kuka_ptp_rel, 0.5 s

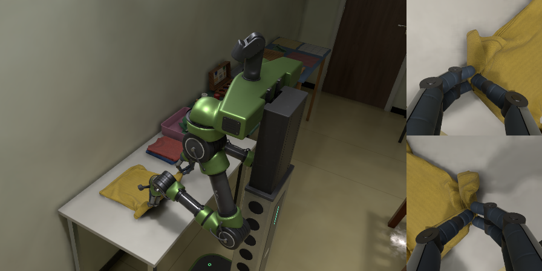R joints -17 -31 136 16 -57 147, 359 -118 101, 25 0 -97, -70 -69 -18, 0, tips 0 -9 145, 12 3 146, -12 3 146. L joints -6 -32 137 25 -59 136, 360 155 101, 25 0 -97, 71 -67 19, 0, tips 0 4 145, 12 -7 147, -12 -8 146. Torso joints 629. Base. Camera -407 1178 1328, 38 -74 -55, -86 -50 8

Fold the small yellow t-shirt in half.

R: PTP_REL {A1 -3.70, A2 -6.46, A3 -3.51, A4 0.90, A5 7.40, A6 -1.35}
R: GRIP(0.2)
L: PTP_REL {A1 0.54, A2 -6.29, A3 -3.79, A4 4.98, A5 4.80, A6 -7.62}
